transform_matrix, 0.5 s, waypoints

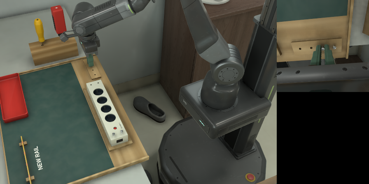R 494 -316 36, 0 0 -100, -8 -100 0, 8. Camera 789 701 910, -32 -63 -71, -89 45 0
matrix: 0.997 -0.075 -0.001 0.494 -0.075 -0.997 0.002 -0.316 -0.001 -0.002 -1.000 0.036; gripper: 0.008

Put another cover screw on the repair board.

matrix: 0.997 -0.075 -0.001 0.493 -0.075 -0.997 0.003 -0.316 -0.001 -0.003 -1.000 0.034; gripper: 0.019
